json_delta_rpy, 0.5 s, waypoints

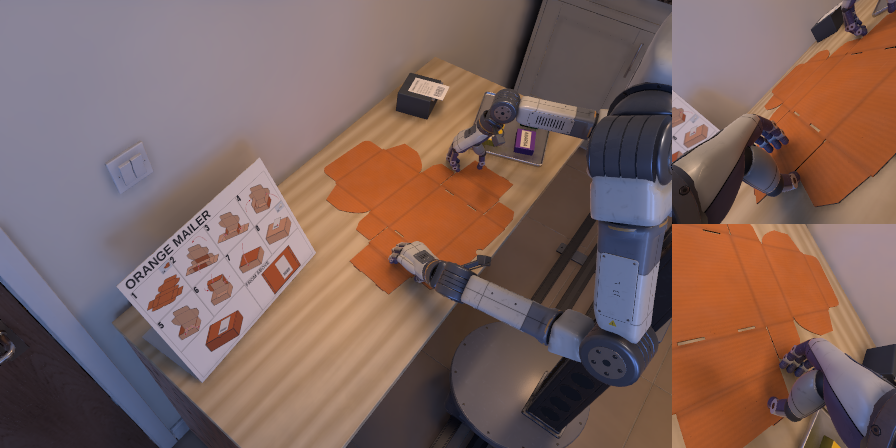R 437 -173 22, -22 -12 -97, 84 48 -25, 47, tips 15 16 124, 20 77 126, 4 78 125, -12 78 122, -27 81 109. L 365 226 23, 26 -9 -96, -89 37 -28, 45, tips 16 -17 124, 21 -77 125, 4 -78 125, -12 -78 122, -27 -80 109. Base. Camera 54 896 1103, 40 -48 -78, -77 -64 0

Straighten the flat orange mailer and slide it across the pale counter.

{"right": {"position": {"x": -9.3, "y": 9.2, "z": -3.2}, "rotation": {"roll": -0.2, "pitch": 0.6, "yaw": 0.3}, "grip": 0.51, "thumb": {"thumb_x": 0.0, "thumb_y": -0.4, "thumb_z": -0.9}, "index": {"index_x": 2.0, "index_y": 3.2, "index_z": 0.0}, "middle": {"middle_x": 0.0, "middle_y": 0.2, "middle_z": 0.0}, "ring": {"ring_x": 0.0, "ring_y": -0.2, "ring_z": 0.0}}, "left": {"position": {"x": -51.1, "y": -8.3, "z": -4.8}, "rotation": {"roll": -0.3, "pitch": 0.3, "yaw": -0.1}, "grip": 0.57, "thumb": {"thumb_x": 3.0, "thumb_y": 8.8, "thumb_z": 0.5}, "index": {"index_x": 0.0, "index_y": -0.2, "index_z": 0.0}, "middle": {"middle_x": 0.0, "middle_y": -0.1, "middle_z": 0.0}, "ring": {"ring_x": 0.0, "ring_y": 0.2, "ring_z": 0.0}}, "base": {"forward": 0.0, "left": -0.1, "turn_left": 0.0}}
